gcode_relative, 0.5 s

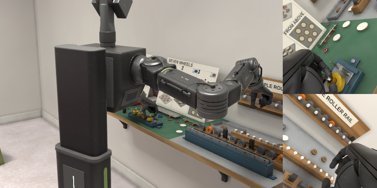R 330 -532 223, 0 0 -100, 91 -42 0, 12, tips 14 22 91, 14 57 92, 6 36 62, -8 34 55, -18 33 50. L 440 40 42, 2 -2 -100, -77 64 -3, 7, tips 14 -24 91, 15 -49 92, 5 -38 55, -9 -35 50, -18 -34 45. Base. Camera -1005 -880 640, 80 54 -27, 56 -83 1

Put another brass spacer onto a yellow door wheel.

T2 G91 G1 X-0.1 Y0.4 Z39.3 A1.0 B1.4 C0.0 S13.4
T2 M100 (thumb) 0.0 3.6 -0.8
T2 M100 (index) -1.2 -7.7 -0.5
T2 M100 (middle) 0.0 -0.5 4.8
T2 M100 (ring) 0.6 1.6 2.9
T2 M100 (little) -0.3 1.0 3.3
